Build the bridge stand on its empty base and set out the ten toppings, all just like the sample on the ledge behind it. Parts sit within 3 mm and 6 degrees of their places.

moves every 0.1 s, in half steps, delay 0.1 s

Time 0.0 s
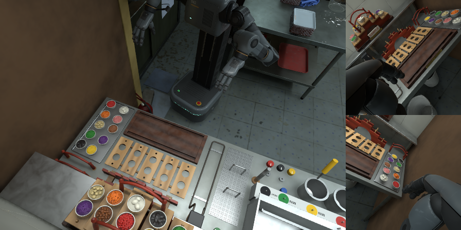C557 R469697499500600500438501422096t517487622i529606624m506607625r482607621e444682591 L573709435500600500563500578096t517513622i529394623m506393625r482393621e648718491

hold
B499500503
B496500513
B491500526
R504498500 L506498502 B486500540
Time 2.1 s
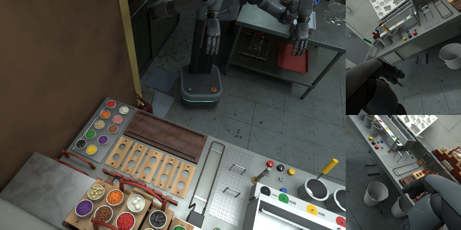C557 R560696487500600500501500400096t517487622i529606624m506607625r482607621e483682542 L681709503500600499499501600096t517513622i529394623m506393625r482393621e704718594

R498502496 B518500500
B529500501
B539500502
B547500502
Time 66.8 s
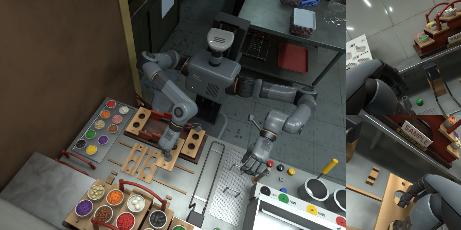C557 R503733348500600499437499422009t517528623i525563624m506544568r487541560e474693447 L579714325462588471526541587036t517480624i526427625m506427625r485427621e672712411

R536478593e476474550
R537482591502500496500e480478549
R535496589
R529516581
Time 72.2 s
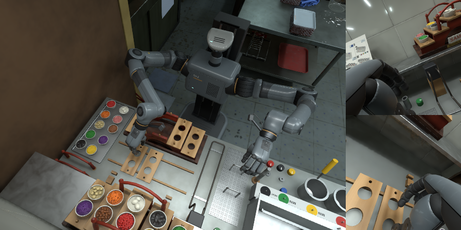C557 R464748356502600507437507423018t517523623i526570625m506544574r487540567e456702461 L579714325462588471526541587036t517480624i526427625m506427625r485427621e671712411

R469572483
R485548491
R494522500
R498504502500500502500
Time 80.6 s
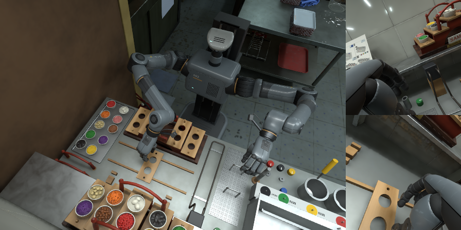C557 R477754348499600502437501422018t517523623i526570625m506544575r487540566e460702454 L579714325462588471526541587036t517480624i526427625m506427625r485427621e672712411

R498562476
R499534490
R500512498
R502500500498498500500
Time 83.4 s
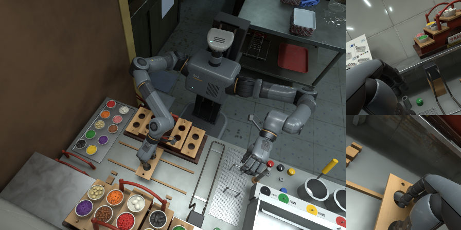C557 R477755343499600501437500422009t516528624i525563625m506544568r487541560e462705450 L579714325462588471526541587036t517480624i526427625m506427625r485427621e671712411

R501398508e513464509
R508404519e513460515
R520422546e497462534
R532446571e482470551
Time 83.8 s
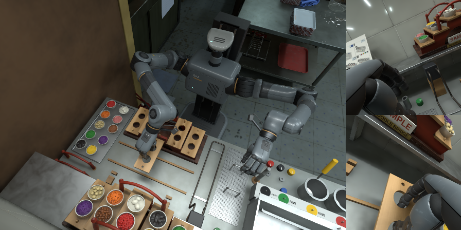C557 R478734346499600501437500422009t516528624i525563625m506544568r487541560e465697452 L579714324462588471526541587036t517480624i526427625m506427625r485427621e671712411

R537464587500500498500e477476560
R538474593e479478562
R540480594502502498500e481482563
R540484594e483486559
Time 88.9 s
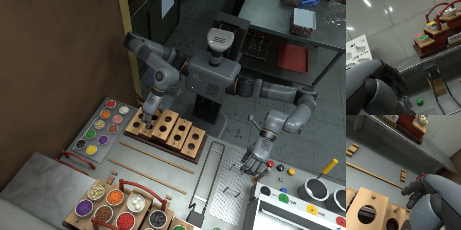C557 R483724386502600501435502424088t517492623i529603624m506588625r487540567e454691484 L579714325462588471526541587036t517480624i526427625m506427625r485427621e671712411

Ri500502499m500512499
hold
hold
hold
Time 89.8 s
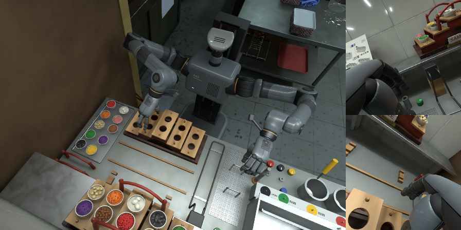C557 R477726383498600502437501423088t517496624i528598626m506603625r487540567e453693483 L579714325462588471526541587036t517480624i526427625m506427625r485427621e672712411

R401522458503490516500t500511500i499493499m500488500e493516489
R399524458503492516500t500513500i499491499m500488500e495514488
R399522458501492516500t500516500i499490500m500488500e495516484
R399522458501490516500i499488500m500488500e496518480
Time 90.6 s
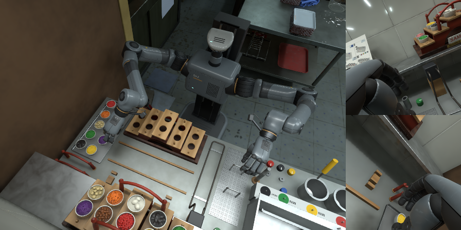C557 R433735365474597505449491414031t517525624i526572625m506572625r487540567e451701475 L579714325462588471526541587036t517480624i526427625m506427625r485427621e671712411

R399522458501490516500t500504499i500497499m500498499e505520458
R399522458501490518500t501517495i499491498m500491497r500500498e510520455
R401520458501490518500t500503499i500498499m500498499r500500499
R403520456501492518500t501511497i500494499m500494499r500500498
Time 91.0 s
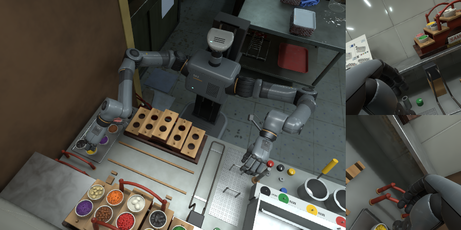C557 R411740356463593506457488410019t517531623i525565624m506566624r487540566e452705465 L579714325462588470526541587036t517480624i526427625m506427625r485427621e671712411

R421524459501494514500t500492502i500503501m500503501r500500501
R443524465499494510500i500503501m500502501
R470514477
Rm500501501
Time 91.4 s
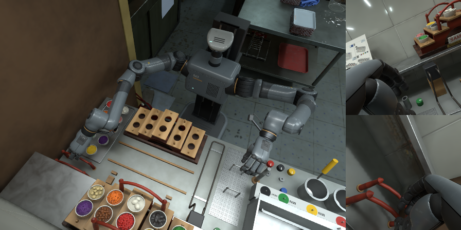C557 R394746348454589505463486408017t517531622i525564624m506565624r487540566e457714452 L579714324462588471526541587036t517480624i526427625m506427625r485427621e671712411

hold
hold
hold
hold
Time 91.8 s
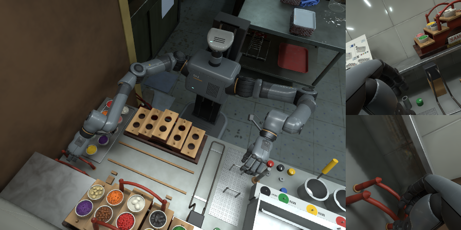C557 R392746347453588504464485408021t517528623i525566624m506566625r487540566e458715450 L579714325462588471526541587036t517480624i526427625m506427625r485427621e671712410

hold
R492518503502500500500t500502500i500498500m500497500
R482536505t500504500i500496500m500495500
R480540502m500495500
R484530501t500503500i500496500m500495500
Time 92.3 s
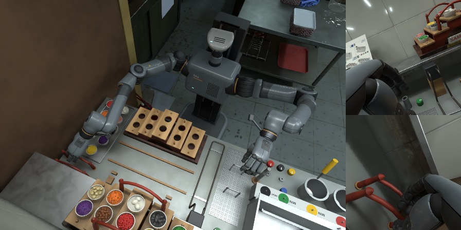C557 R391750347453588505464486408018t517530623i525564624m506563625r487540566e458717450 L579714325462588471526541587036t517480624i526427625m506427625r485427621e671712410

R492516501t500503500i500496500m500495500
Ri500496500m500495500
Rt500503501i500495500m500495500
Rt499503501i500495500m500495500
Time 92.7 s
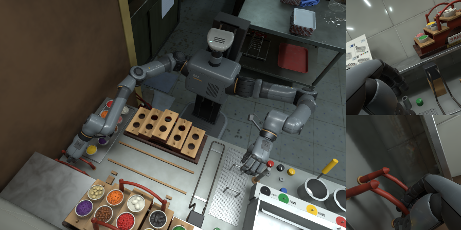C557 R389754347453588505464486408008t517533623i525559625m506557625r487540566e458719449 L579714325462588471526541587036t517480624i526427625m506427625r485427621e671712410

Rt499504500i500495500m500495500
Rt500506500i500495500
Rt500506500
R500498500t500502500i500499500
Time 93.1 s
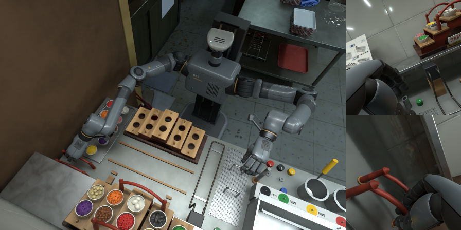C557 R389754347453588505464486408000t517538624i524553625m506552625r487540566e458719449 L579714325462588471526541587036t517480624i526427625m506427625r485427621e671712410

R500492500t501505498i500496499m500498499r500500499
R500486500m500495499r500500497
R500480500
R500474500r500500497
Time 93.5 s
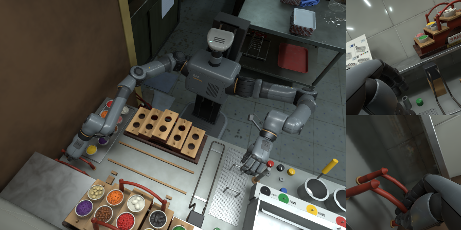C557 R388753347453588505464486408000t517540623i524552625m506550625r487540565e458719449 L579714325462588471526541587036t517480624i526427625m506427625r485427621e671712410

R500468500
R502470500r500501498
R500480500
R500492500
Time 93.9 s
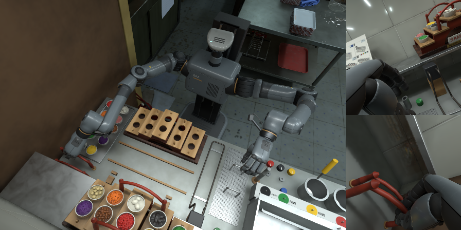C557 R389746347453588505464486408000t517539623i524551625m506548625r487541562e460717447 L579714325462588471526541587036t517480624i526427625m506427625r485427621e671712410

hold
hold
R516486519e474472542
R537472537e458452577
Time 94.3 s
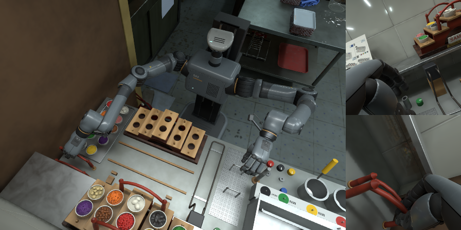C557 R389746347453588505464486408000t517539623i524551625m506548625r487541562e460717447 L579714325462588471526541587036t517480624i526427625m506427625r485427621e671712410

R562464547
R585464545
R595464542
R597464542
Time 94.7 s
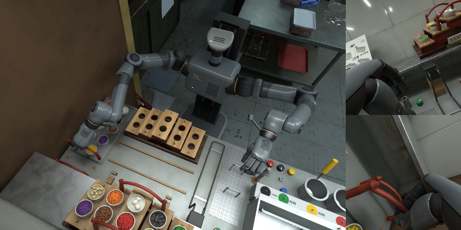C557 R401739356452588504464485408000t517539623i524551625m506548625r487541562e452707464 L579714325462588471526541587036t517480624i526427625m506427625r485427621e672712411

R597462544500500498500r500500499e496468554
R595462544t501506499e500470546
R597462542e503474538
R595464542502500498500i500497499m500498498r500500499e503478532
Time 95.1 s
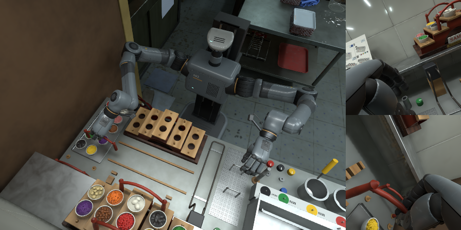C557 R422731365452588503464484408000t517539624i524551625m506548625r487541561e450701477 L579714325462588471526541587036t517480624i526427625m506427625r485427621e671712411

R595464542i500496499m500497498e506478529
R597462542t500506498e508478523
R597462542502500498500e511476517
R597464542
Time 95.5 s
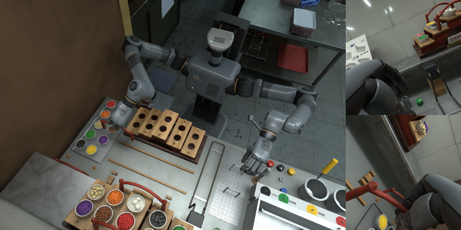C557 R445722375453588503464484408000t516540624i524552625m506548624r487541560e452695484 L579714325462588471526541587036t517480624i526427625m506427625r485427621e671712411

R597466544t501507498
R597468544
R599472544502498500500
R601476544e520470500
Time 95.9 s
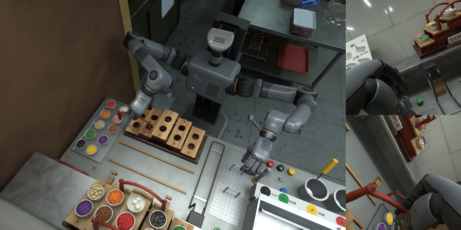C557 R463715383453588503465484408000t516540624i524551625m506548624r487541560e453691486 L579714325462588471526541587036t517480624i526427625m506427625r485427621e671712411

R601482544e522468496
R601486544e525468490
R603488545
R599488544
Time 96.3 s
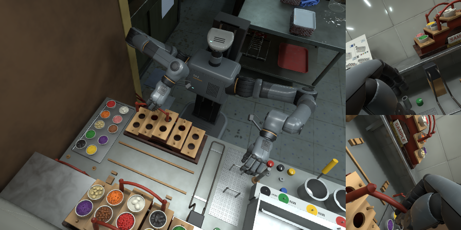C557 R485711393453588503466484407000t516540624i524551625m506548624r487541560e458685485 L579714325462588471526541587036t517480624i526427625m506427625r485427621e671712411

R585490537
R568494530
R539496517
R512498505500500498500i500495498
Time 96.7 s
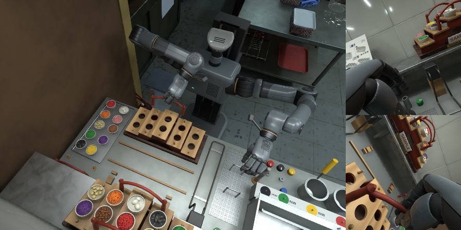C557 R504709401453588503466484407000t516540624i524551625m506548624r487541560e464679481 L579714325462588471526541587036t517480624i526427625m506427625r485427621e671712411

R500500500t502506498
hold
R500500500
R500510500t501507498i500496499e502506504 L500510500e500514496
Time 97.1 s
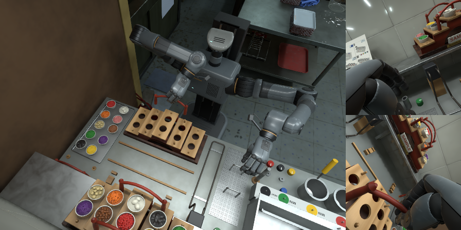C557 R504709402454589503465485407000t517540624i524551625m506548624r487541560e464679481 L579714325462588471526541587036t517480624i526427625m506427625r485427621e671712411

R500526500e502524504 L500526500e500532496
R500540500e502538502 L500538500e500540500
R500542500e500542500 L500544500e500542500
R500534500e500538500 L500536500e500538498
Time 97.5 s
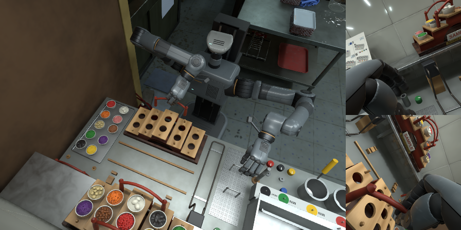C557 R505714402454589503465485407000t517540624i524551625m506548624r487541560e464683482 L579719325462588471526541587036t517480624i526427625m506427625r485427621e672718410

R500518500e500524500 L500518502e498522498
hold
hold
hold
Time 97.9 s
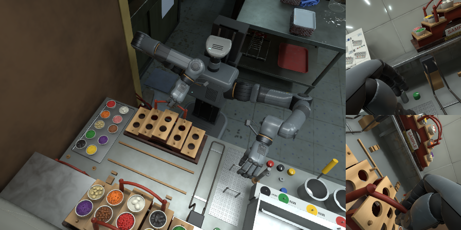C557 R504719402454589503465485407000t517539624i524551625m506548624r487541560e464689482 L579724325462588471526541587036t517480624i526427625m506427625r485427621e671723410

hold
R500504498498510496500
R500506496495518492500
R500506498497512494500
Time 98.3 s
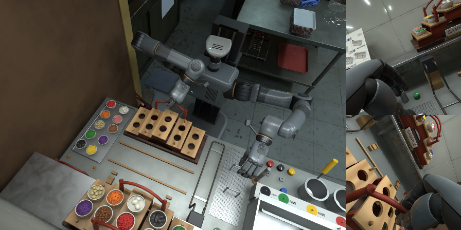C557 R505720401456590504461485409000t517539624i524551625m506548624r487541560e465689481 L579724325462588471526541587036t517480624i526427625m506427625r485427621e671723410

R500504500
R500504500
L500500500
hold
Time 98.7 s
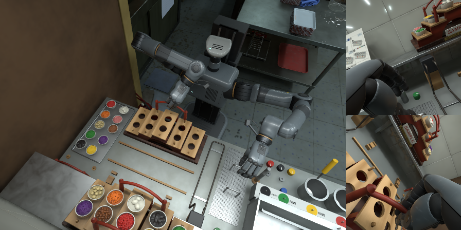C557 R505721401458590505457485411000t517539624i524551625m506548624r487541560e465688480 L579724325462588471526541587036t517480624i526427625m506427625r485427621e671723410

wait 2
R500504502500502500500
R500508502498504500500
R500510500
R500510500
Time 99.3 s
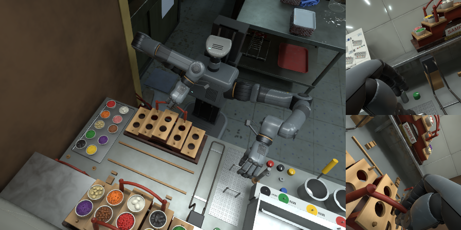C557 R505722401458591505456484412000t517539624i524551625m506548624r487541560e465688480 L579725325462588471526541587036t517480624i526427625m506427625r485427621e671723410

R500512500
R500512500
hold
R500502500
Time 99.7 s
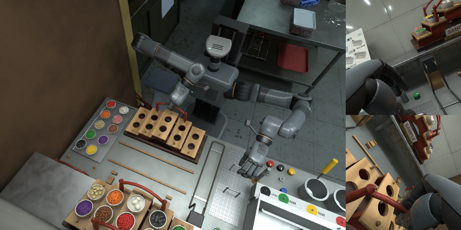C557 R505724401458591505456484412000t517539624i524551625m506548624r487541560e465689479 L579725325462588471526541587036t517480624i526427625m506427625r485427621e671723410

hold
hold
R498506502
R498514502
R500518500500500502500
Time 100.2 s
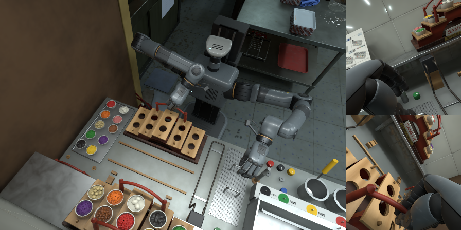C557 R505725401458591505456484412000t517539624i524551625m506548624r487541560e464690479 L579725325462588471526541587036t517480624i526427625m506427625r485427621e671723410

R500516500
R500512500
R500508500
hold
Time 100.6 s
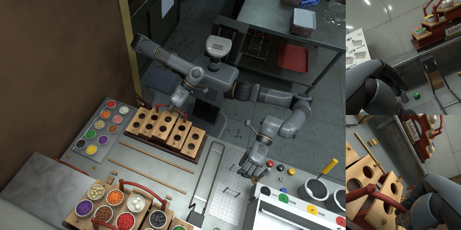C557 R505728401457590505456483412000t517540624i524551625m506548624r487541560e464690479 L579725325462588471526541587036t517480624i526427625m506427625r485427621e671723410

hold
hold
Rt501503499i500498499m500499499
Rt500499500i500501500m500499500
Rm500501500
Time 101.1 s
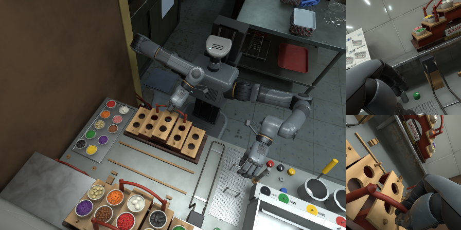C557 R505729401457590505456483412000t517539624i524550625m506548624r487541560e464690478 L579725325462588471526541587036t517480624i526427625m506427625r485427621e671723410

Rt500499499i500503500m500502500
Rt500499500i501507502m500503500
Rt500498500i501506501m500504500
Rt500493500i501513501m500511500r500499503
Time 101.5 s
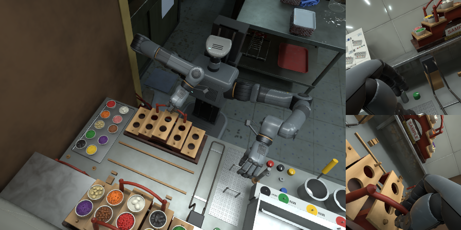C557 R505729401457590505456483412000t516536624i524552625m506550624r487541560e464690478 L579725325462588471526541587036t517480624i526427625m506427625r485427621e671723410

Rt501489499i501514500m500515500r500499504
Rt501492500i501511500r500499505
Rt500497500i501506499r500500504
hold
